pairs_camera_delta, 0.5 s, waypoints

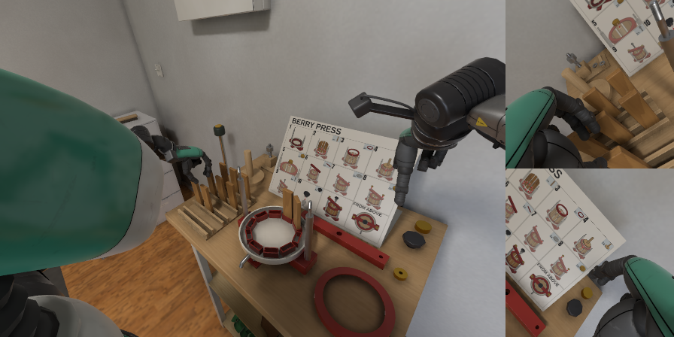R 286 22 444, 9 83 55, 48 -52 71, 96, tips 15 -12 123, 23 106 124, 6 106 125, -10 40 66, -21 39 60. L -168 26 750, 17 77 62, -68 54 -49, 27, tips 15 -26 124, 24 -68 125, 6 -68 125, -10 -40 66, -21 -39 60. Base. Camera 580, -10 -83 -54

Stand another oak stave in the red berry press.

R: position x=+0 y=+0 z=+0 thumb thumb_x=+0 thumb_y=+0 thumb_z=+0 index index_x=+0 index_y=+0 index_z=+0 middle middle_x=+0 middle_y=+0 middle_z=+0 ring ring_x=+0 ring_y=+0 ring_z=+0 little little_x=+0 little_y=+0 little_z=+1 | L: position x=+4 y=+33 z=+23 rotation rx=+1.2 ry=-0.8 rz=-1.3 grip=-8 thumb thumb_x=+0 thumb_y=-5 thumb_z=+0 index index_x=+0 index_y=+5 index_z=+0 middle middle_x=+0 middle_y=+4 middle_z=+0 ring ring_x=+0 ring_y=+0 ring_z=+0 little little_x=+0 little_y=+0 little_z=+0 | base forward=+0 left=+0 turn_left=+0.0
